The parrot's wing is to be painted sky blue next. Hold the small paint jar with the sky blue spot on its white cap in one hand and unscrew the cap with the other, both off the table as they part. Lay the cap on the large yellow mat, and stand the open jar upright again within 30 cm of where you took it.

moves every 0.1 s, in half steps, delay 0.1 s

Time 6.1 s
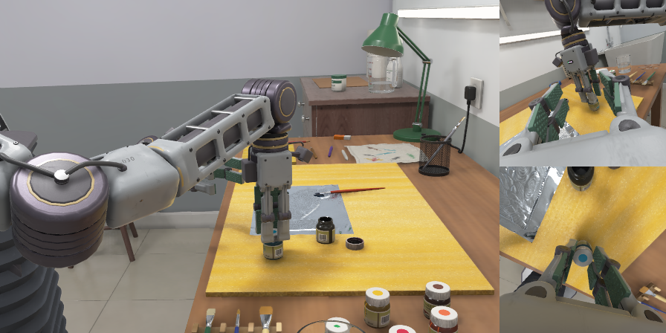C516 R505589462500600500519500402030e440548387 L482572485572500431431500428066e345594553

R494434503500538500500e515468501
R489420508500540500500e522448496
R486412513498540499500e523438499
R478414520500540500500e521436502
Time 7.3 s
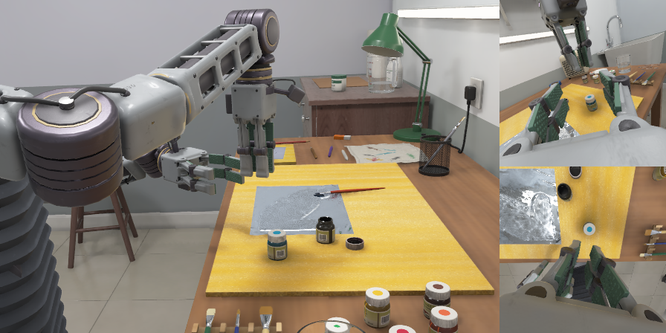C516 R499561468500600500464500407020e447530386 L482572485572500431431500428066e345594553

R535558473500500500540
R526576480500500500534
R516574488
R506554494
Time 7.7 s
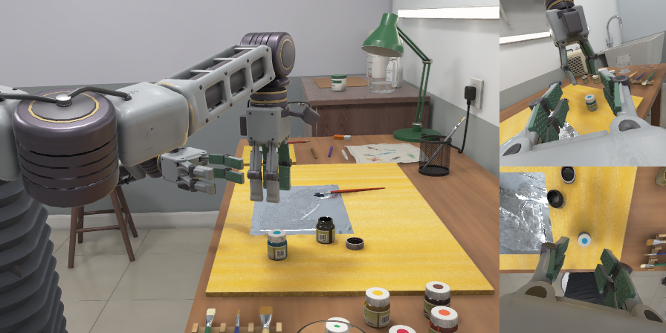C516 R506573464500600500464500407064e446530384 L482572485572500431431500428066e345594553

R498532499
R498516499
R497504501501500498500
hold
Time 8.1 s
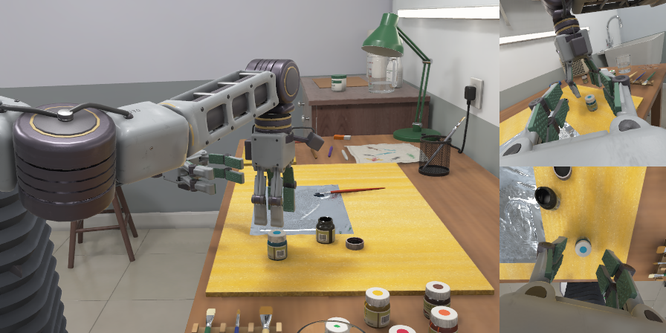C516 R507582463500600500464500407064e445533384 L482572485572500431431500428067e345594553

hold
hold
R500512500
R501528498
R501534498
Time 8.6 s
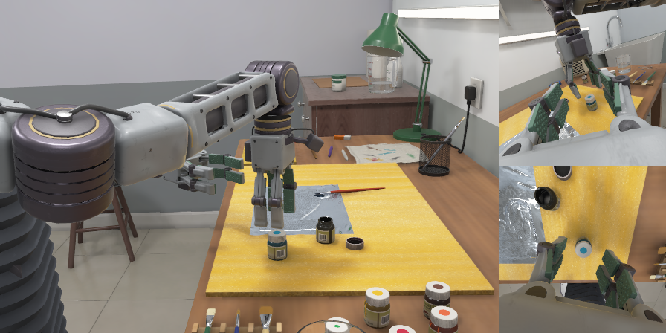C516 R507583463501600500464500407063e445534384 L482572485572500431431500428067e345594553

R501528498
R498520499
R497510501
R497502501
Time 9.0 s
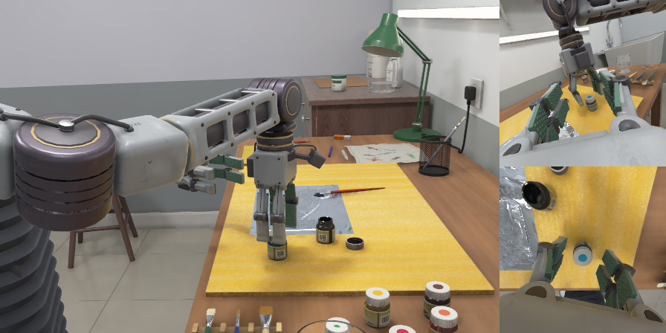C516 R507590463500600500464500407064e445536384 L482572485572500431431500428067e345594553

hold
R498496499500500500460
R498496499500500500460
R499496502500500500460
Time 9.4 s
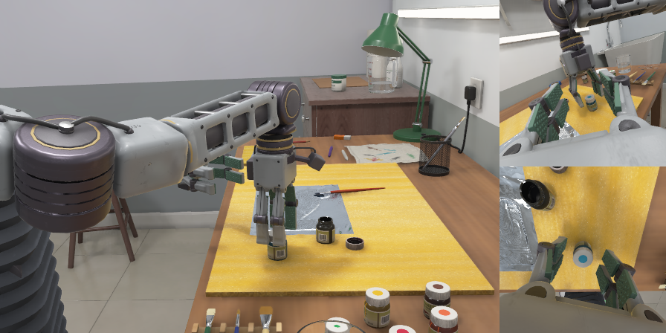C516 R507590463500600500464500407063e444536384 L482572485572500431431500428067e345594553

R497498501500500500469
hold
R498496499
R498494499500502500500
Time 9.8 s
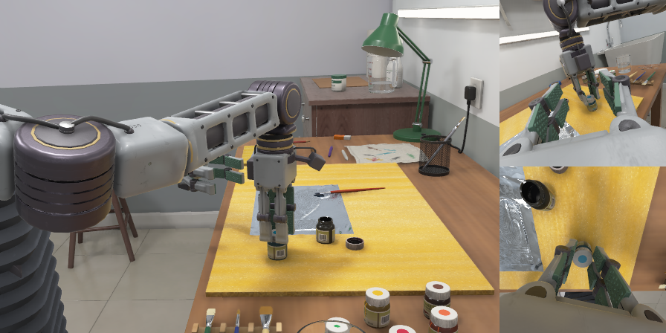C516 R507590463500600500464500407030e444536384 L482572485572500431431500428067e345594553

R498484499500510500500
R497470501500522500500
R496454503500532500500
R495440504498536499500
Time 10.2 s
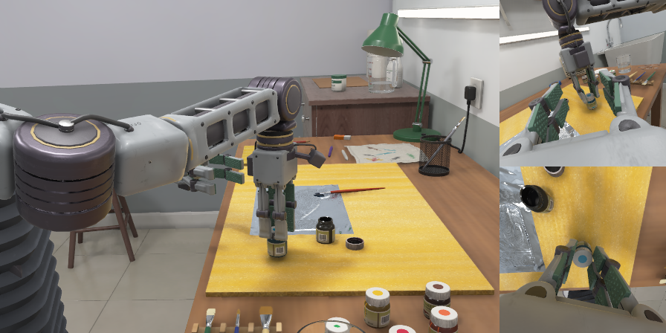C516 R507588463500600500457500410030e445536384 L482572485572500431431500428067e345594553

R492424507498538499500
R486414509500540500500
R476412515500540500500
R468420522500540500500
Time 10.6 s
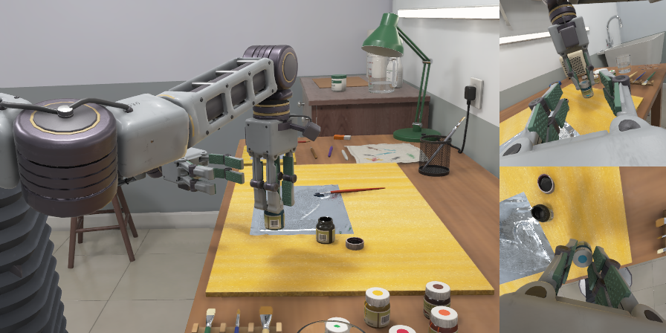C516 R506573464501600500434500425030e446531384 L482572485572500431431500428067e345594553

R463436528500538500500e510466512
R462454529500538500500e510456507
R467470523500534500500e508462506
R473484517500528500500e503484506
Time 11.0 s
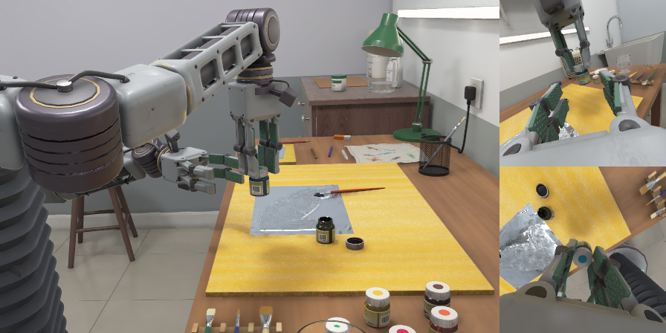C516 R499560469501600500415501447030e448524385 L482572485572500431431500428067e345594553

R484492509502516501500e504492509
Re502500505
hold
R500496500500500500500
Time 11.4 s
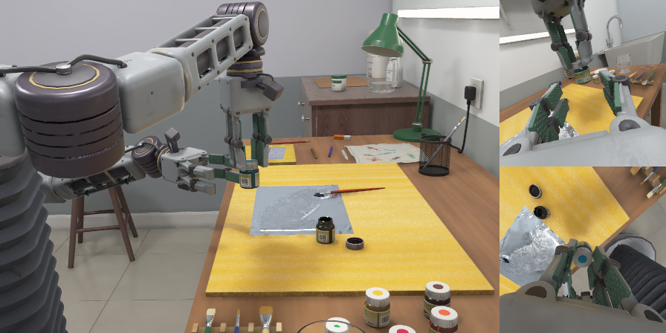C516 R495558472501600500409501458030e448522386 L482572485572500431431500428067e345594553

hold
R497498501
hold
hold
